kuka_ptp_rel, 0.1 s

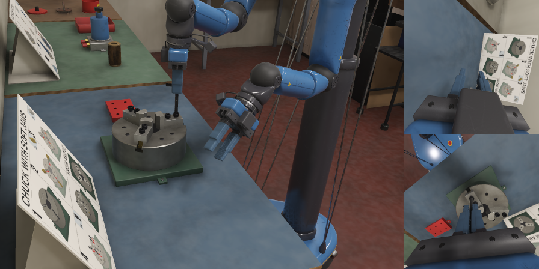R joints -43 44 68 0 -111 60, 510 183 216, 0 0 -100, 30 95 0, 7. L joints 30 -9 119 0 -60 69, 480 449 166, 66 39 -64, 70 -1 72, 30. Torso joints 783. Base. Camera 791 1251 685, -28 -83 -49, -96 29 6

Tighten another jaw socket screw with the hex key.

R: PTP_REL {A1 -0.04, A2 0.12, A3 -0.24, A4 -0.05, A5 -0.04, A6 12.13}
R: GRIP(0.1)
L: PTP_REL {A1 0.04, A2 0.01, A3 -0.02, A4 0.05, A5 0.01, A6 -0.04}
